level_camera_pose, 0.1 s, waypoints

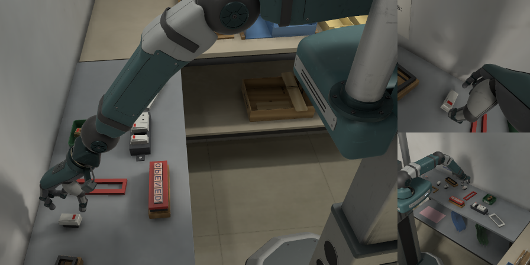R -322 717 477, -1 99 -13, -100 0 9, 38, tips 16 11 124, 15 83 125, 6 43 74. Base. Camera 779, -2 71 70, 100 2 0
R419679369499599487400500509038t500500500i500500500m500500500 B500500500

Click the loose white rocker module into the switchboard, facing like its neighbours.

R419685367499599487400500510030t500506501i500495500m500500499
